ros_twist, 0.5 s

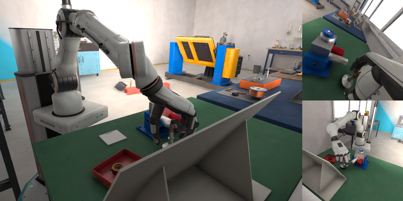R 725 -96 64, -1 0 -100, 64 77 0, 68, tips 21 22 176, 34 112 178, 9 112 178, -14 57 94, -30 56 84. Camera 927 -580 381, -47 81 -34, 86 51 3

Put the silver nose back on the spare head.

twist: {linear: {x: 0.000, y: -0.001, z: -0.068}, angular: {x: 0.00, y: 0.00, z: 0.00}}
gripper: {position: 0.070}
thumb: {thumb_x: 0.000, thumb_y: 0.000, thumb_z: 0.000}
index: {index_x: 0.000, index_y: 0.002, index_z: 0.000}
middle: {middle_x: 0.000, middle_y: 0.000, middle_z: 0.000}
ring: {ring_x: 0.000, ring_y: 0.000, ring_z: 0.000}
little: {little_x: 0.000, little_y: 0.000, little_z: 0.000}
